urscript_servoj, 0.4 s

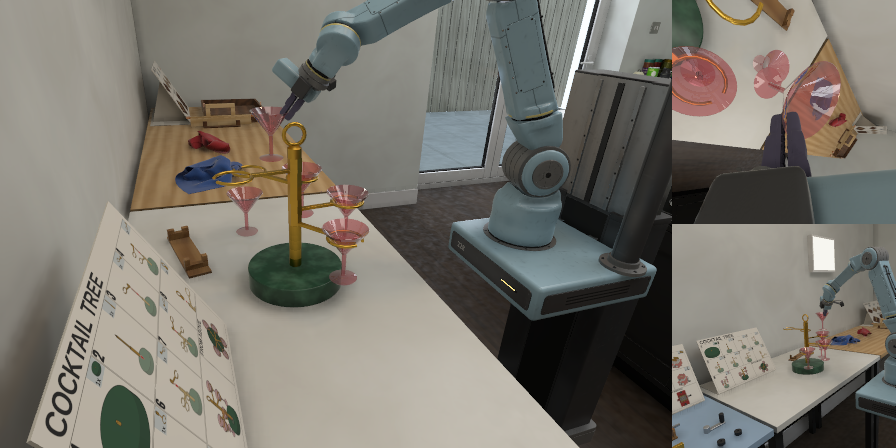R joints 15 16 -2 103 -31 32 -63, 583 -200 324, 48 -35 -80, 66 -46 59, 4. Torso joints 515. Camera 797 760 524, -30 -85 -43, -95 31 3
servoj([0.2642, 0.2839, -0.0420, 1.8047, -0.5427, 0.5532, -1.0923])
rq_move(243)
set_torso([0.515])

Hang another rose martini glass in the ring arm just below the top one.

servoj([0.5116, 0.3499, 0.3446, 1.6147, -0.2589, 0.6558, -1.8032])
rq_move(255)
